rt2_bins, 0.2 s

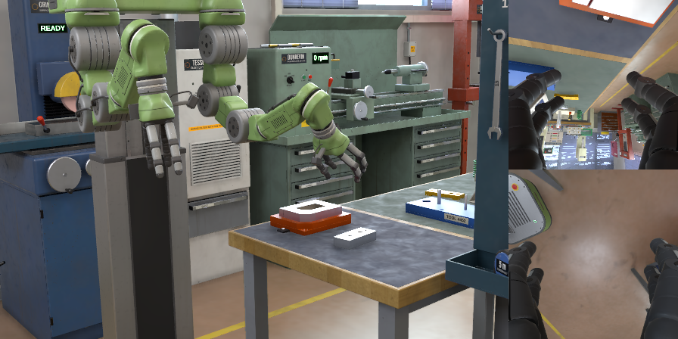R 541 -250 232, 9 6 -99, 94 -34 7, 126, tips 18 -74 147, 18 74 147, -18 74 147, -18 -74 147. L 456 333 128, -15 59 -79, -97 -26 0, 75, tips 18 46 146, 18 -45 147, -18 -45 147, -18 45 147. Base. Camera 1737 -860 476, -80 56 -19, 58 82 -3

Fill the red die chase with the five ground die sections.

0 128 128 128 128 128 128 0 128 128 128 128 128 128 128 128 128 128 128 128 124 143 129 129 129 137 104 128 128 128 128 128 128 128 128 128 128 128 128 128 128 128
